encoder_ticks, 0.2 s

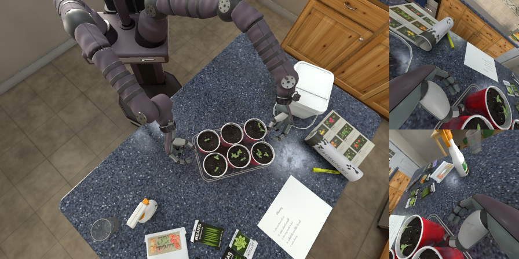R joints -37 72 -9 54 138 -22 -42, 735 322 81, 37 79 -48, 65 -59 -47, 30, tips 15 19 140, 24 65 140, 6 64 141, -9 33 70, -22 32 63. L joints 57 48 24 52 9 36 36, 663 683 84, 65 -59 -47, -38 -80 47, 30, tips 15 -19 140, 23 -64 140, 7 -65 140, -9 -32 70, -22 -32 63. Torso joints 579. Camera 877 296 834, -32 6 -94, 6 100 4
1631,2869,1944,2661,3622,1803,1574,30,15,19,140,24,65,140,6,64,141,-9,33,70,-22,32,63,2695,2589,2326,2642,2154,2461,2454,30,15,-19,140,23,-64,140,7,-65,140,-9,-32,70,-22,-32,63,579

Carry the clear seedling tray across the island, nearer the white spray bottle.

1631,2877,1945,2649,3623,1800,1573,30,15,19,139,24,64,141,6,64,141,-9,33,71,-22,32,63,2692,2591,2325,2645,2154,2455,2455,30,15,-20,139,23,-64,140,6,-65,141,-8,-32,70,-22,-31,63,579
